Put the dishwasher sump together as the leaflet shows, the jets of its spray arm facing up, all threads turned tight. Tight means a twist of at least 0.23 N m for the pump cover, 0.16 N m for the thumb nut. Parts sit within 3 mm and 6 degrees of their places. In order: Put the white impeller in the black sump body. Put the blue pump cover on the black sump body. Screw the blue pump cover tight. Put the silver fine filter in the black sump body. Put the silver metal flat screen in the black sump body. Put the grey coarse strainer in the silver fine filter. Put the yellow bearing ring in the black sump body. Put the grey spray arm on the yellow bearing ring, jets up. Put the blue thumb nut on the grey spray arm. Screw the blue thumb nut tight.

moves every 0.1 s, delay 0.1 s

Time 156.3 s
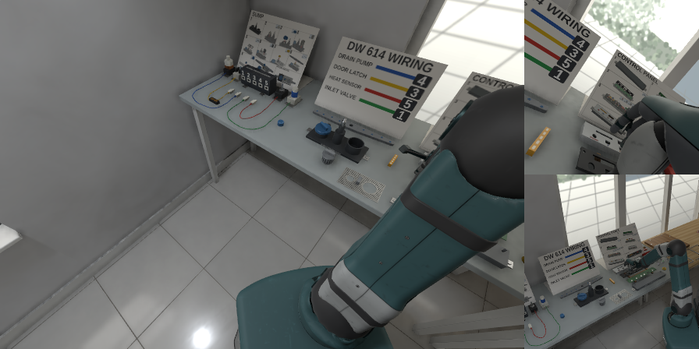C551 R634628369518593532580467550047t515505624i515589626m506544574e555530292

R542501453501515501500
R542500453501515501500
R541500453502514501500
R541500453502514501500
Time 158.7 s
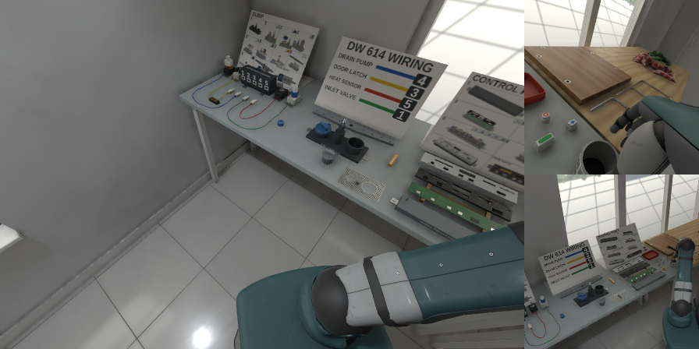C551 R704642289513594531592500462046t515506624i515589626m506544574e594549278

R499514500t500506500
R499516500500500499500t500503500
R500513500t500502500i500496500
R500507500t500503500i500496500
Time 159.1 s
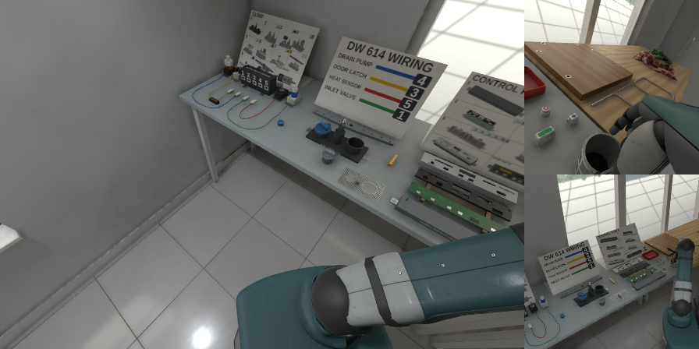C551 R704648289513594531592500462038t515511625i515584626m506544574e596550278

Ri500496500
Rt500503500i500496500
Rt500503500i500496500
Rt500499500i500499500
Rt500506499i500494499m500500499
R499497500t501512499i501488499m500500497
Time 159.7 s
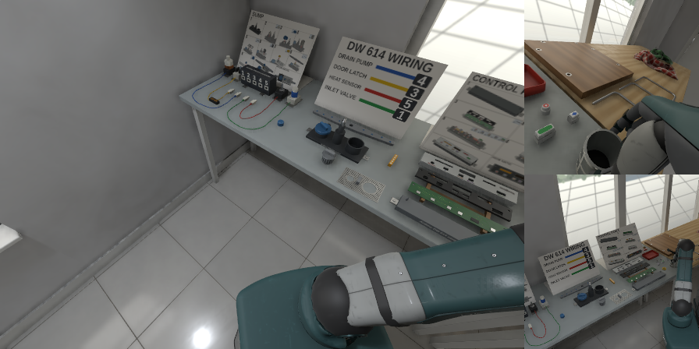C551 R704648289513594531592499462035t515512624i515580626m506544574e596551278

R498484501500499499500t501516498i501485498
R495470505499498498500m500500497
R484463515498495494500t501518497i502484497m500500497
R473465526497492491500m500500497
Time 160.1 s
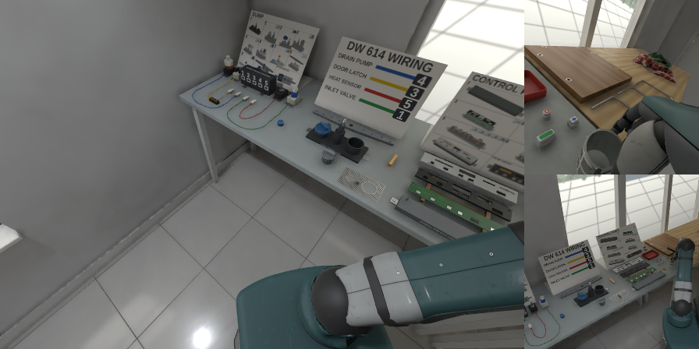C551 R702638292516594531594495465032t515514624i515579625m506544570e590545279

R464474535497489490500t501517498m500500497
R461485539497488490500i501483498m500500497
R460494543498488492500
R460499544499489495500m500500497
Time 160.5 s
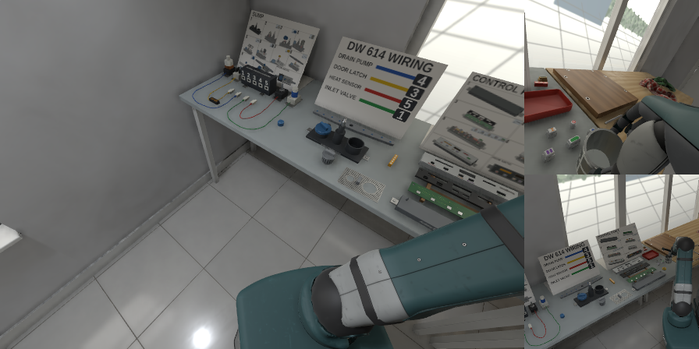C551 R689630304524592530596482479032t515514624i515579625m506544567e575536282

R460500545500489498500
R461500546500490500500m501500497
R461500546500489501500
R461501546500489501500
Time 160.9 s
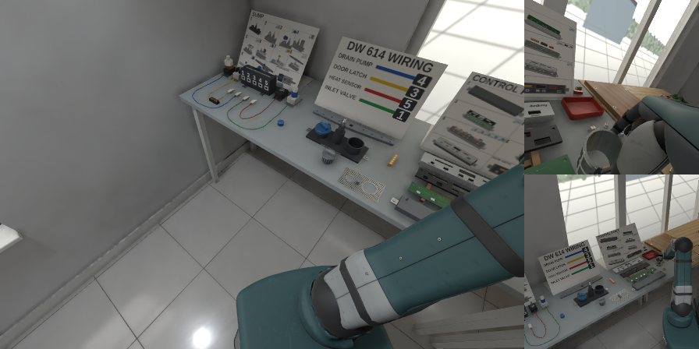C551 R673630322523592532597478493032t515514624i515579626m506544564e567533285

R461501546501489501500
R460500547501489501500
R460500547500488501500m500501499
R461500547500487500500
